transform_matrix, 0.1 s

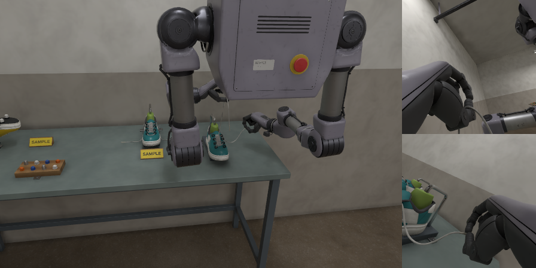R 517 -151 905, 56 41 -72, 66 31 69, 0, tips 15 40 108, 21 52 109, 5 43 68, -12 41 61, -27 38 55. L 334 -24 1136, -20 -90 -38, -27 42 -87, 0, tips 16 -39 108, 21 -49 109, 5 -44 68, -11 -41 61, -27 -38 55. Base. Camera -737 297 1496, 89 -16 -43, -17 -99 3
right matrix: -0.507 0.659 0.556 0.517 0.856 0.311 0.412 -0.151 0.099 0.685 -0.722 0.905; gripper: 0.000; thumb: 0.015 0.040 0.108; index: 0.021 0.052 0.109; middle: 0.005 0.043 0.068; ring: -0.012 0.041 0.061; little: -0.027 0.038 0.055
left matrix: -0.942 -0.270 -0.197 0.334 0.068 0.421 -0.905 -0.024 0.327 -0.866 -0.378 1.136; gripper: 0.000; thumb: 0.016 -0.039 0.108; index: 0.021 -0.049 0.109; middle: 0.005 -0.044 0.068; ring: -0.011 -0.041 0.061; little: -0.027 -0.038 0.055
base: 0.000 0.000 0.000

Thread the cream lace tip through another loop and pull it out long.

right matrix: -0.472 0.746 0.469 0.510 0.857 0.264 0.443 -0.153 0.207 0.611 -0.764 0.865; thumb: 0.016 0.043 0.107; index: 0.021 0.047 0.105
left matrix: -0.942 -0.271 -0.197 0.334 0.068 0.421 -0.905 -0.024 0.328 -0.866 -0.378 1.136; thumb: 0.016 -0.041 0.107; index: 0.021 -0.047 0.108; middle: 0.005 -0.044 0.069
